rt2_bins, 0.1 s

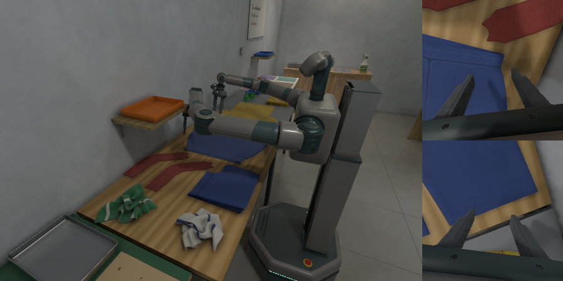R 710 -429 862, 8 12 -99, 83 -56 0, 72. L 721 13 867, 16 1 -99, 93 34 15, 76. Base. Camera 142 1107 1479, 33 -81 -48, -93 -37 -1

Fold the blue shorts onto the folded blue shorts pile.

0 131 128 128 128 128 124 112 127 127 128 131 127 127 104 128 128 128
